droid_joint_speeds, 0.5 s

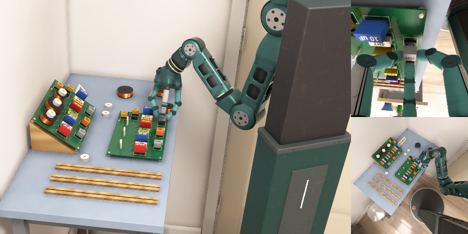R joints -35 4 128 18 -97 -165, 289 256 55, -31 23 -92, -79 -61 12, 17, tips 0 -19 152, 17 10 152, -10 6 148. Torso joints 678. Base. Camera -1089 795 949, 79 -33 -52, -35 -93 7

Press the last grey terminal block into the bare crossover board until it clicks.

[0.00, -0.01, -0.01, 0.00, 0.02, -0.01, 0.98, 0.000, 0.000, 0.000, 0.000, 0.000, 0.000, 0.000, 0.000, 0.000, 0.000, 0.000, 0.000, 0.000]
